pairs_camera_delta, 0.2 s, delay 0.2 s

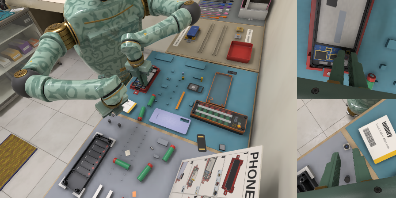R -147 48 696, -18 36 91, 74 -57 37, 23. L -21 -80 818, 22 63 75, 88 20 -43, 9. Base. Camera 610, -9 -63 -77

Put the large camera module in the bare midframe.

R: position x=+0 y=+0 z=+0 | L: position x=+0 y=+0 z=+1 rotation rx=+0.1 ry=+0.0 rz=+0.0 grip=+15 | base forward=+0 left=+0 turn_left=+0.0
